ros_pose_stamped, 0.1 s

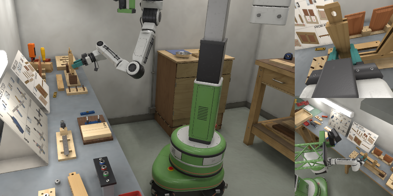R 817 208 140, 70 63 -34, 67 -74 0, 39. Base. Camera -277 1631 622, 33 -87 -38, -93 -37 4
pose: {position: {x: 0.8171, y: 0.2076, z: 0.1396}, orientation: {x: -0.765, y: -0.293, z: -0.536, w: 0.204}}
gripper: {position: 0.0394}
base: {forward: 0.0000, left: 0.0000, turn_left: 0.000}

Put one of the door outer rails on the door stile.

pose: {position: {x: 0.8172, y: 0.2080, z: 0.1288}, orientation: {x: -0.765, y: -0.293, z: -0.536, w: 0.205}}
gripper: {position: 0.0295}
